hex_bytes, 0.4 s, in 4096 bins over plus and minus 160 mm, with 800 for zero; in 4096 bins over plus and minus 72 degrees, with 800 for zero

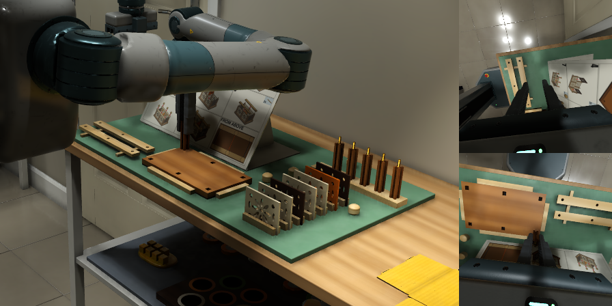R -78 662 1753, 0 100 0, -67 0 74, 15. L -226 581 1901, 0 100 0, 74 0 67, 38. Camera 747, 2 38 92, 100 -5 0

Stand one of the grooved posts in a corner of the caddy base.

7FF7F97FC802803800C7B801800800800800800B42
